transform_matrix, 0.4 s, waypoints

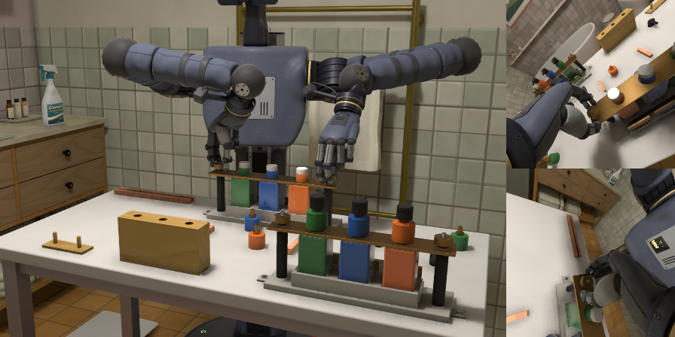R 393 -34 978, 1 0 -100, -81 -59 -1, 36, tips 15 21 124, 24 72 126, 7 72 125, -10 40 66, -22 39 59. L 462 217 976, 1 0 -100, -95 32 -1, 35, tips 15 -22 125, 24 -72 125, 6 -72 125, -10 -40 66, -21 -39 60. Base. Camera 1655 211 1277, -96 -13 -24, -13 99 0
right matrix: 0.593 -0.806 0.007 0.393 -0.806 -0.593 0.000 -0.034 0.004 -0.005 -1.000 0.978; gripper: 0.036; thumb: 0.015 0.021 0.124; index: 0.024 0.072 0.126; middle: 0.007 0.072 0.125; ring: -0.010 0.040 0.066; little: -0.022 0.039 0.059
left matrix: -0.324 -0.946 0.005 0.462 -0.946 0.324 -0.001 0.217 -0.001 -0.005 -1.000 0.976; gripper: 0.035; thumb: 0.015 -0.022 0.125; index: 0.024 -0.072 0.125; middle: 0.006 -0.072 0.125; ring: -0.010 -0.040 0.066; little: -0.021 -0.039 0.060
base: 0.000 0.000 0.000

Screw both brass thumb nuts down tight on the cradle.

right matrix: 0.604 -0.797 0.005 0.394 -0.797 -0.604 0.001 -0.036 0.003 -0.005 -1.000 0.977; little: -0.021 0.039 0.059
left matrix: -0.302 -0.953 0.002 0.463 -0.953 0.302 0.000 0.216 0.000 -0.002 -1.000 0.976; middle: 0.006 -0.071 0.125
